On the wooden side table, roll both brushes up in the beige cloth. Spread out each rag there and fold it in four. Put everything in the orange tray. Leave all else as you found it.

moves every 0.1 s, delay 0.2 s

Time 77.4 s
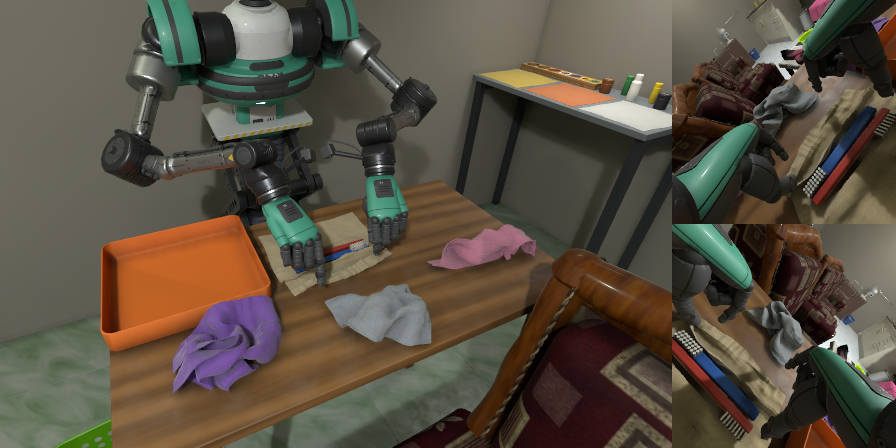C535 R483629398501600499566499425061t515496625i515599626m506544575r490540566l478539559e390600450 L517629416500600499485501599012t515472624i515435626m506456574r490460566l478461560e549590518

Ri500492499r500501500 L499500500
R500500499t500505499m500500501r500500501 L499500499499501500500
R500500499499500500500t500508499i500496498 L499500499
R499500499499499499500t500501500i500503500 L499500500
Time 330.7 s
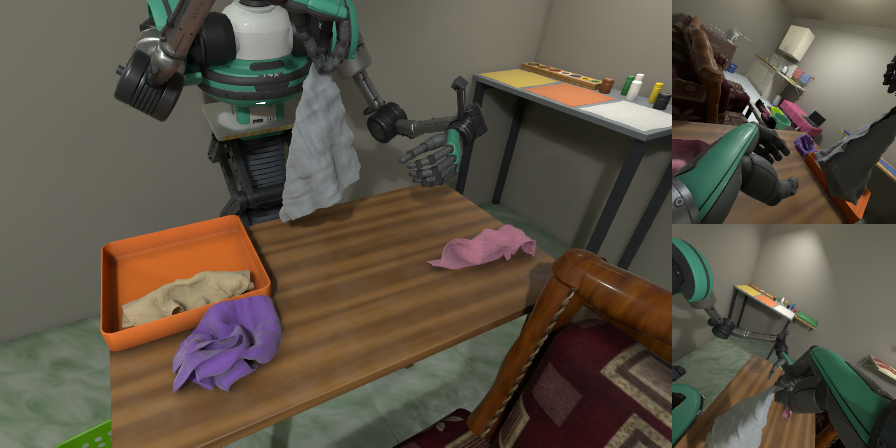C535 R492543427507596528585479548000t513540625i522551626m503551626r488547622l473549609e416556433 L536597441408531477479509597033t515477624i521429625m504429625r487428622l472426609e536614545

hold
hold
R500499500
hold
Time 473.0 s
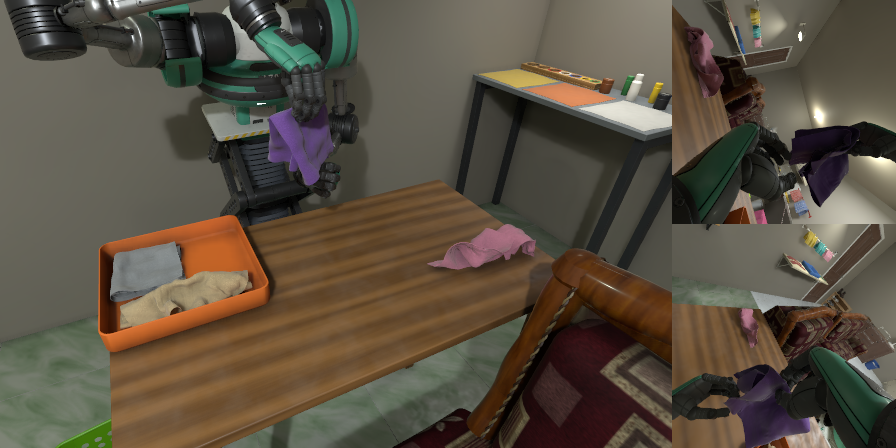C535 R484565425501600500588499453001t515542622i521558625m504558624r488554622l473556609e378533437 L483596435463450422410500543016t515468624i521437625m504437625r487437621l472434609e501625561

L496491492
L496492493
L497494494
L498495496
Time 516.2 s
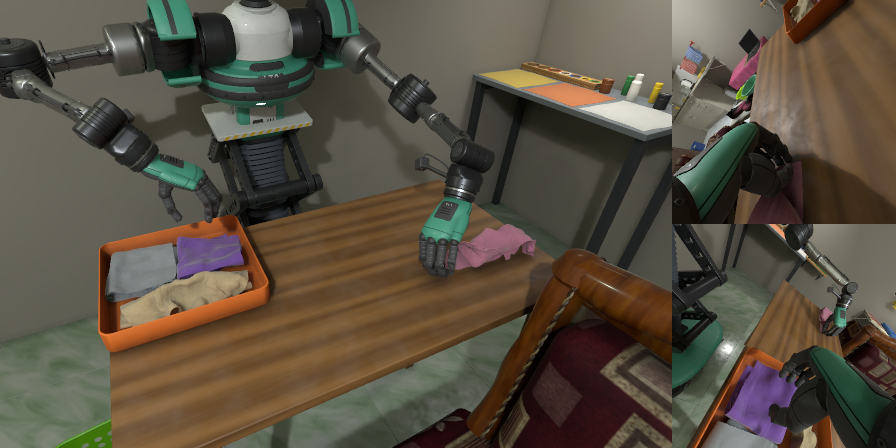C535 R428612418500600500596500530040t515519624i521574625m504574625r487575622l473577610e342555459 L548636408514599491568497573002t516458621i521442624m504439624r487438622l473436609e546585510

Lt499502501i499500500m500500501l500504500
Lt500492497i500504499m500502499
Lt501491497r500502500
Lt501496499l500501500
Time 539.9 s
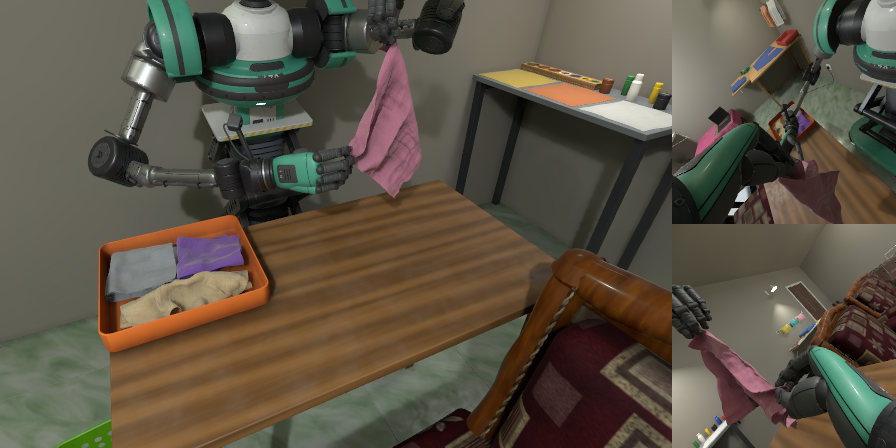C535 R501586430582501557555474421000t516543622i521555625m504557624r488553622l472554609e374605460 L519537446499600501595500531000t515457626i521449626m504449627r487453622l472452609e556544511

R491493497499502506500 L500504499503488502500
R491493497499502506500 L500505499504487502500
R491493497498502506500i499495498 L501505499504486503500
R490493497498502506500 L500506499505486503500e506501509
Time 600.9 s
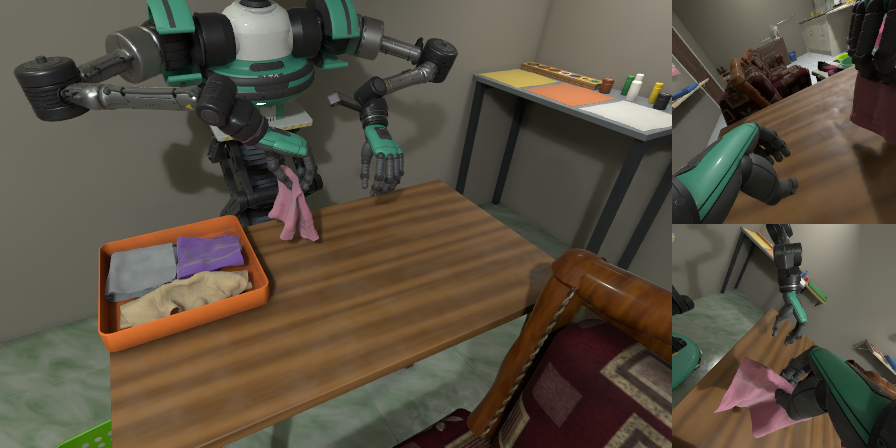C535 R475602430510599504589489543002t516542622i520558625m504559625r487555622l472558609e371559437 L518617453483596476456514588030t514476624i521431625m504430626r487430622l473429609e569572554

R471507493503500496500
R472509492503500496500
R473510492503500495500
R474511491503500495500
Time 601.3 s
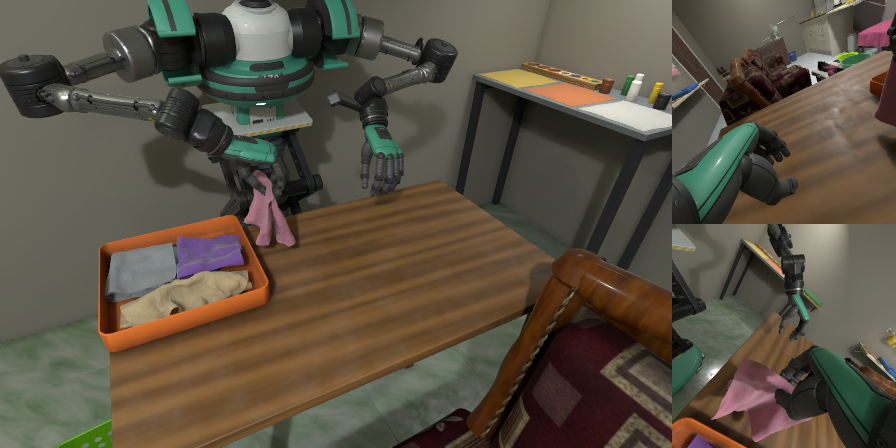C535 R461605427517598508588481543002t516542622i520558625m504559625r487555622l472558609e357560445 L518617453483596476456515588030t514476624i521431625m504430626r487430622l473429609e569572554

R475513491503500495500
R475513490503500494500
R476513490503500494500
R477514490504500493500
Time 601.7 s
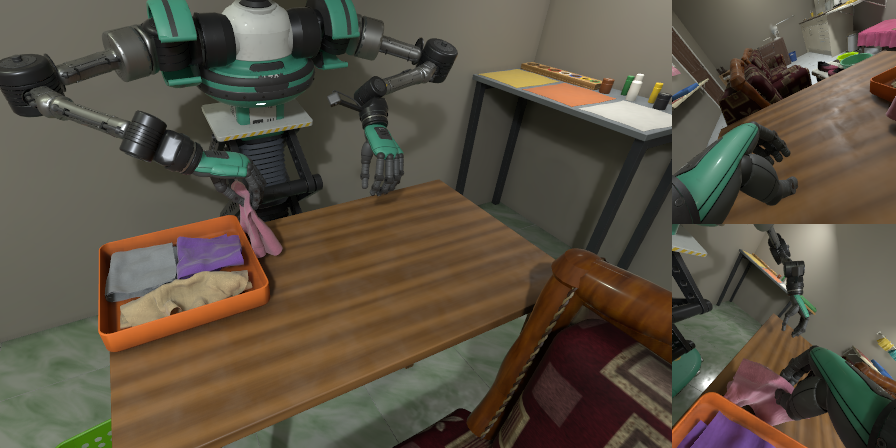C535 R451610423525596512586472542002t516542622i520558625m504559625r487555622l472558609e351561450 L518617453483596476456515588030t514476624i521431625m504430626r487430622l473429609e569572554

R478516490504499493500
R478516490504499492500
R479516489504500492500
R479515490504500493500
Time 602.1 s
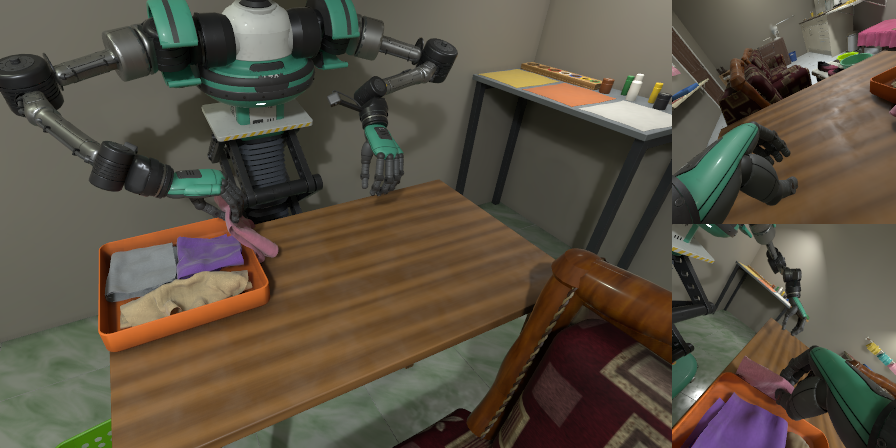C535 R442616419535592517583461541002t516542622i520558625m504559625r487555622l472558609e348562453 L518617453483596476456515588030t514476624i521431625m504430626r487430622l473429609e569572554

R479514490503500494500
R479512490502500496500
R480510490501500498500e501500499
R480508490501500499500
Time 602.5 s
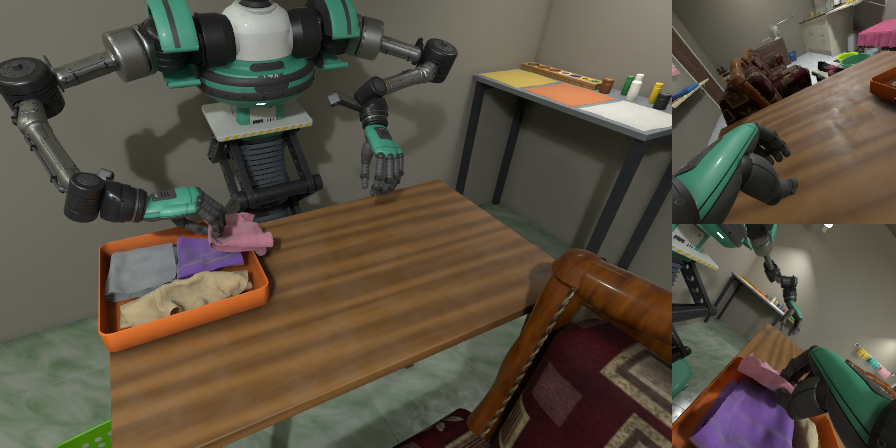C535 R434622415543588521579452539002t516542622i520558625m504559625r487555622l472558609e347564454 L518617453483596476456515588030t514476624i521431625m504430626r487430622l473429609e569572554

R480507490501500499500
R479507491501500499500
R480506490
R480504490
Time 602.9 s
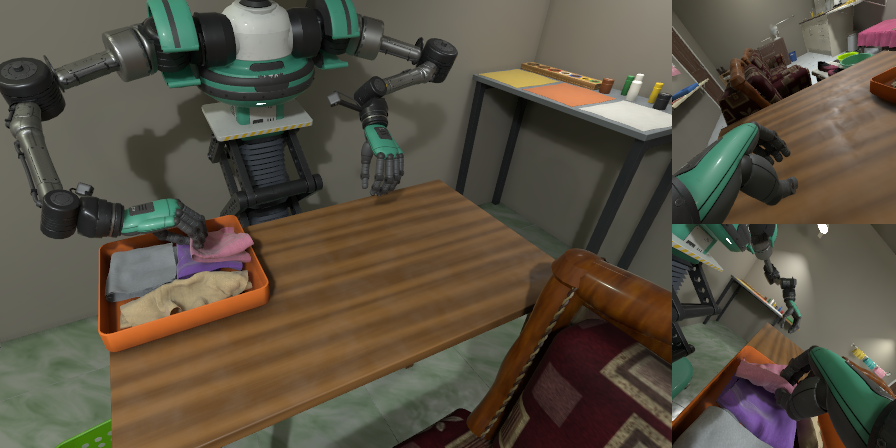C535 R426625411545587522578450538002t516542622i520558625m504559625r487555622l472558609e348565454 L518617453483596476456515588030t514476624i521431625m504430626r487430622l473429609e569572554

R480503490
R479503490499500501500
R480503490499500502500
R480503490499500503500
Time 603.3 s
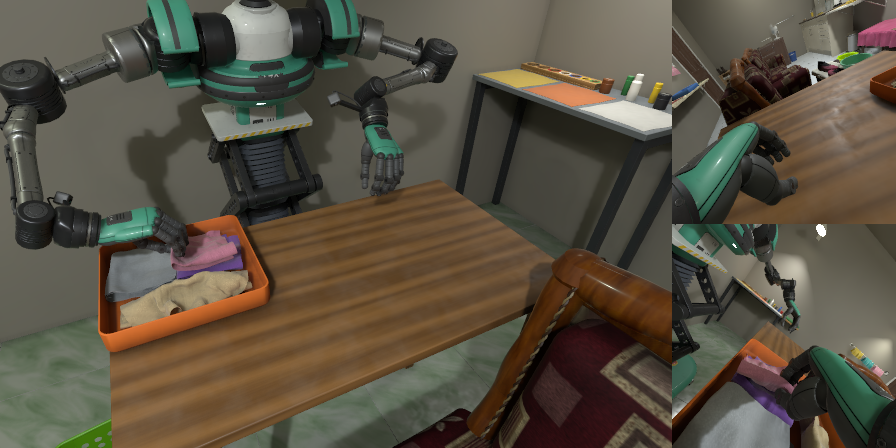C535 R417626407545587522578450538002t516542622i520558625m504559625r487555622l472558609e348565454 L518617453483596476456515588030t514476624i521431625m504430626r487430622l473429609e569572554

R481502490
R482502490499500503500
R482502491499500503500
R483501491498500503500
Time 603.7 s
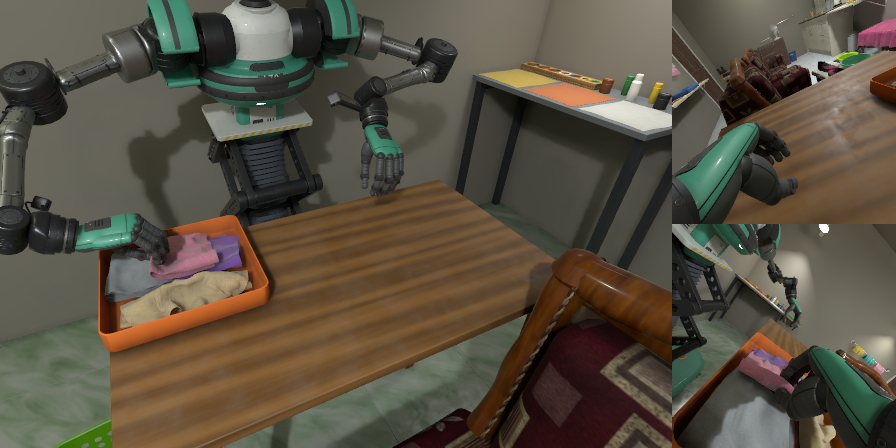C535 R409628403542588521579453539002t516542622i520558625m504559625r487555622l472558609e349566453 L518617453483596476456515588030t514476624i521431625m504430626r487430622l473429609e569572554

R483501492498499503500
R486501493498500504500
R489501494499500503500
hold
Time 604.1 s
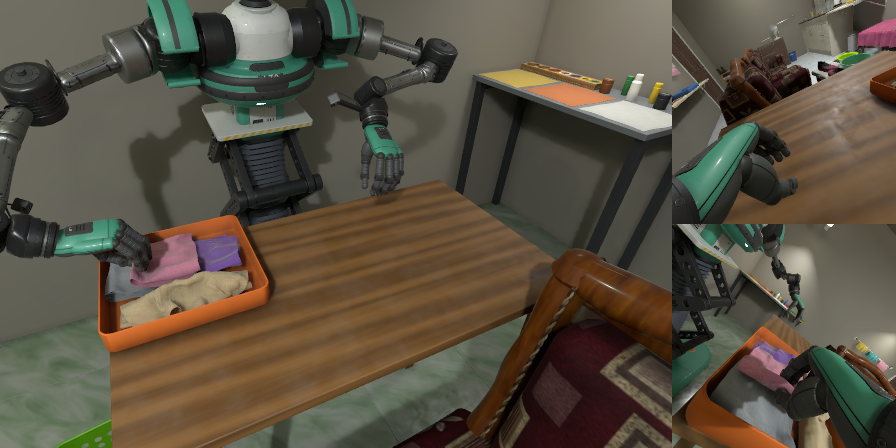C535 R403628400538590519581457540002t516542622i520558625m504559625r487555622l472558609e349566452 L518617453483596476456515588030t514476624i521431625m504430626r487430622l473429609e569572554

R498500499
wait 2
R500500500500500501500
R499500499498500503500
R498499499497500505500
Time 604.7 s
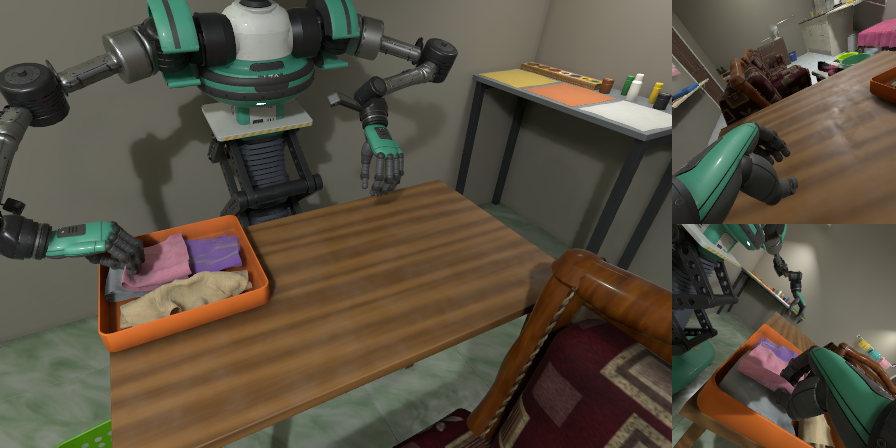C535 R401629399537591518582459540002t516542622i520558625m504559625r487555622l472558609e350566452 L518617453483596476456515588030t514476624i521431625m504430626r487430622l473429609e569572554

R496499498496500508500
R496499498496500509500
R496499498496500508500
R497499499496501507500
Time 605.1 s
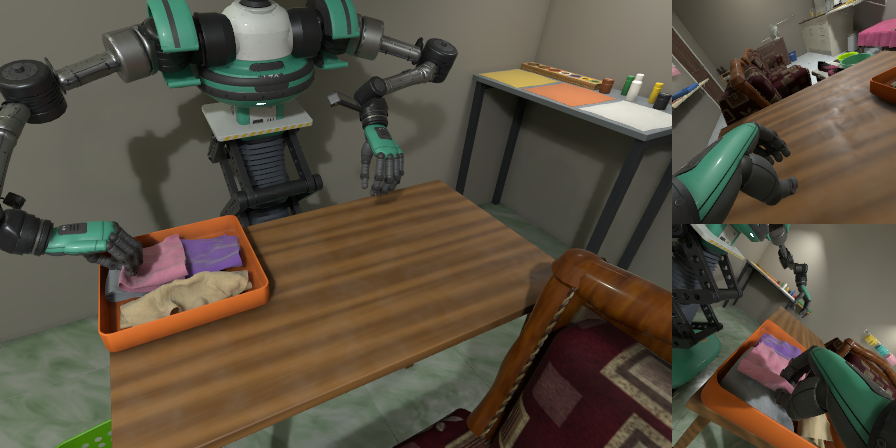C535 R399629398528595514585469542002t516542622i520558625m504559625r487555622l472558609e348564453 L518617453483596476456515588030t514476624i521431625m504430626r487430622l473429609e569572554

hold
hold
hold
hold
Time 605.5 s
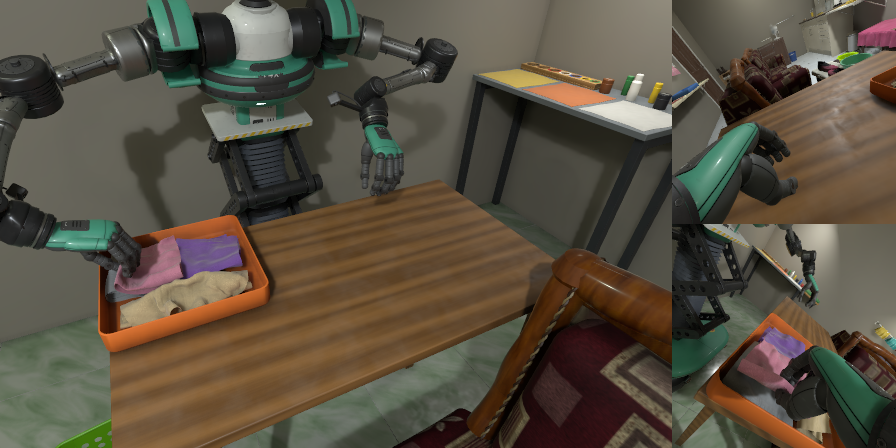C535 R398629397522597510587476542002t516542622i520558625m504559625r487555622l472558609e347563454 L518617453483596476456515588030t514476624i521431625m504430626r487430622l473429609e569572554

R500500500500499501500t500504499
Rt500503499i500497499
R501499500500500501500
R500499500500500501500t500500501i500499500m500501500r500502500l500501500
R500498500499500501500t500494501i500502500m500502500r500505500l500505500
R501498501499500501500t500489502i500505501m500505501r500509500l500507500
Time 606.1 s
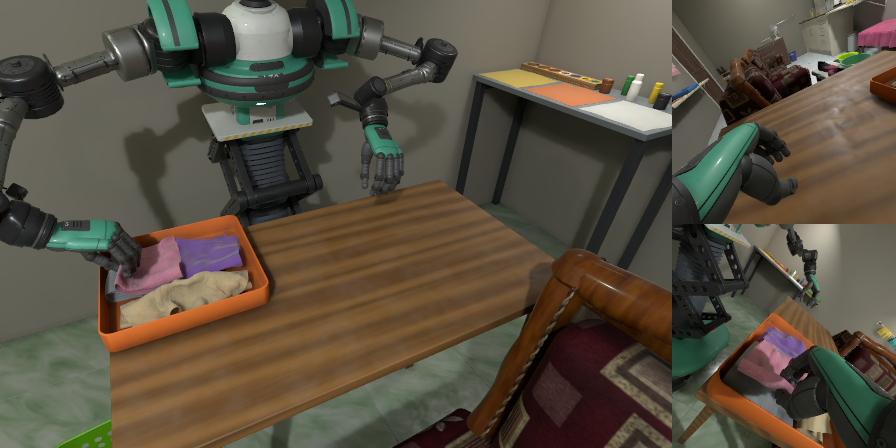C535 R399629397520597510588477543002t516542622i521558625m504559625r487555622l472558609e347563454 L518617453483596476456515588030t514476624i521431625m504430626r487430622l473429609e569572554

R501498501499500502500t500491502i501503501m500502501r500505500
R500498500t500491501i500506501m500505501r500507500l501507500
R500497500499500502500t500497500i500502500m500501500r500502500l501503500
R499493500499500502500t500495500i500505500m500504500r500504500l500504500
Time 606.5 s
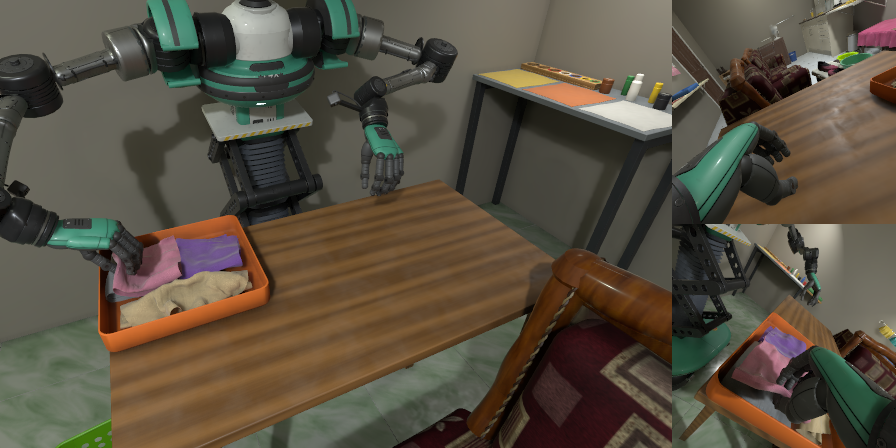C535 R399628397518598509588480543016t515532625i521562626m504563626r487563622l472565610e347562454 L518617453483596476456515588030t514476624i521431625m504430626r487430622l473429609e569572554

R498489500499500502500t500499500i500501500m500501500r500501500l500501500
R497484499499500502500t500496500i500503500m500504500r500503500l500503500
R498480500499500502500t500498500m500502500
R499477502499502503500t500496500i500504500m500504500r500504500l500504500
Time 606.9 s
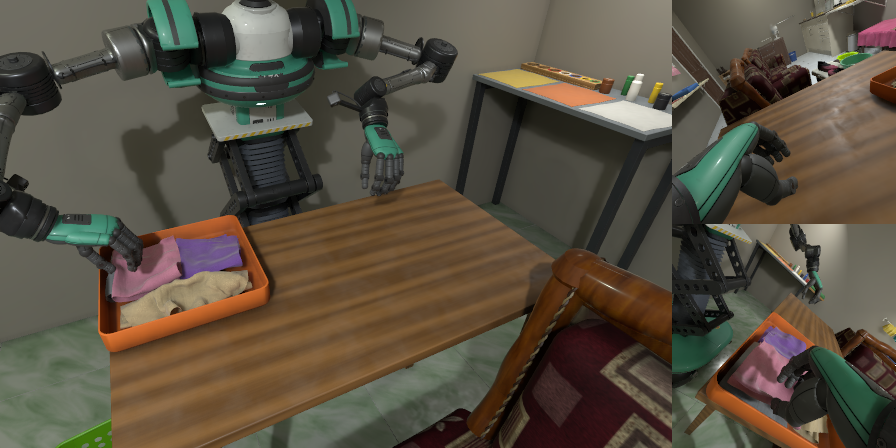C535 R398625397516598508588482543023t515528625i521566626m504566626r487567622l473569610e346561455 L518617453483596476456515588030t514476624i521431625m504430626r487430622l473429609e569572554

R499476504498504504500t500498500i500502500m500501500r500502500l500502500
R500475507498507504500t500496500i500504500m500504500r500504500l500504500
R501474509498508504500t500498500i500502500m500501500r500501500l500501500
R501476509499509503500t500495500i500505500m500505500r500504500l500504500
